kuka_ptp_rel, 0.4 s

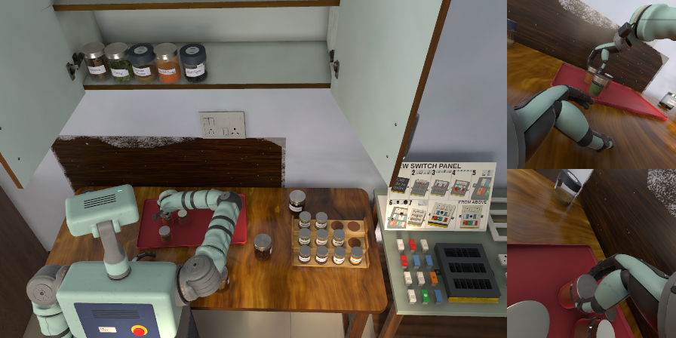R joints 95 37 -93 91 67 -52 74, 568 18 787, 0 0 -100, 83 56 0, 39, tips 12 12 104, 18 64 105, 4 63 105. L joints -21 2 -21 126 52 -36 34, 346 33 748, 24 -91 -34, -97 -26 0, 66, tips 13 0 104, 18 -78 106, 4 -78 106. Torso joints 167. Base. Camera -562 -459 2267, 68 5 -73, 3 -100 -4

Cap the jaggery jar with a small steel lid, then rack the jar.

R: PTP_REL {A1 2.64, A2 -9.59, A3 -0.56, A4 -3.91, A5 8.83, A6 -33.21, A7 49.31}
R: GRIP(24.9)
L: PTP_REL {A1 0.00, A2 -0.09, A3 0.02, A4 0.13, A5 -0.08, A6 -0.16, A7 0.10}
L: GRIP(65.9)
